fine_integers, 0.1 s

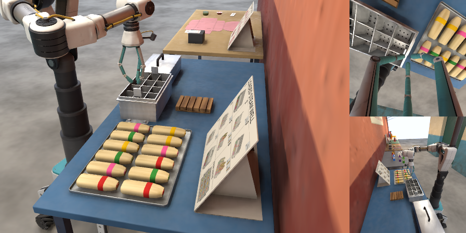R 410 -17 191, 1 -1 -100, 16 -99 1, 20, tips 0 -16 199, 14 8 200, -14 8 199. Base. Camera 1107 -1009 689, -41 77 -49, 89 46 -1
40969,-1709,19052,31202,2547,104,1960,0,-1588,19949,1446,838,19977,-1359,844,19922,0,0,0

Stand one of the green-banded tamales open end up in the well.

42662,-3394,18391,31323,1290,266,3444,0,-2546,19949,2196,1287,19977,-2217,1294,19923,-3,19,-1
